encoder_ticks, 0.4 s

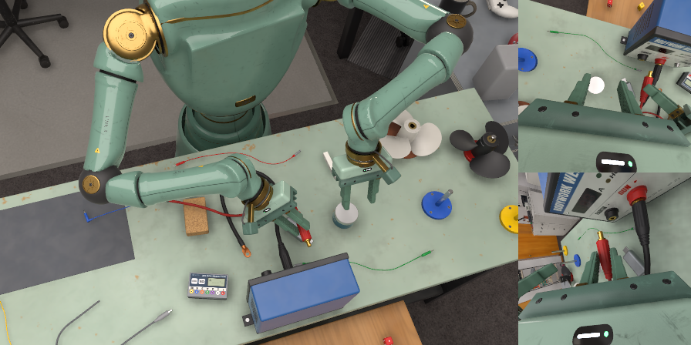R joints 59 37 -60 117 -161 71 72, 546 -52 116, 58 51 -63, -11 -72 -69, 21. L joints 106 27 -92 102 -136 96 38, 563 75 183, 40 -6 -91, -17 -99 0, 49. Torso joints 267. Camera 809 -335 1129, -37 23 -90, 44 90 5
2725,2469,1364,3384,216,2850,2872,21,3259,2358,1000,3208,504,3137,2482,49,267

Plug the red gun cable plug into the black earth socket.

2685,2429,1354,3302,197,2785,2861,0,3258,2358,1000,3208,504,3136,2482,49,268
